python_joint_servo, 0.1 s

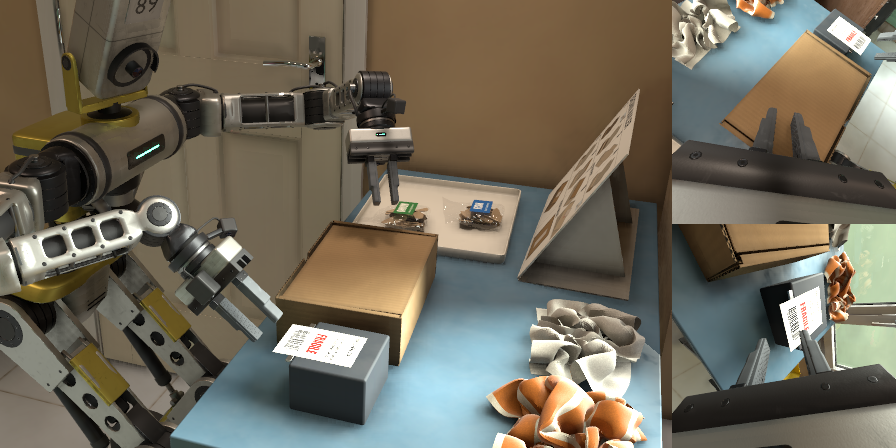R joints 86 79 -80 131 -127 64 -32, 479 -290 96, 77 3 -64, 64 3 77, 41. L joints 87 35 -65 90 -87 70 -7, 548 54 166, 34 -60 -72, -87 -50 0, 20. Torso joints 232. Base. Camera 930 -1189 717, -32 85 -42, 93 36 1
right.servo_j([1.503, 1.374, -1.402, 2.281, -2.223, 1.115, -0.567])
right.gripper.move(0.041)
left.servo_j([1.525, 0.613, -1.132, 1.562, -1.526, 1.227, -0.114])
left.gripper.move(0.020)
torso.move(0.232)
base.move(0.000, 0.000, 0.000)

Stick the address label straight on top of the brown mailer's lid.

right.servo_j([1.498, 1.350, -1.404, 2.255, -2.232, 1.116, -0.564])
left.servo_j([1.525, 0.612, -1.132, 1.561, -1.526, 1.227, -0.115])
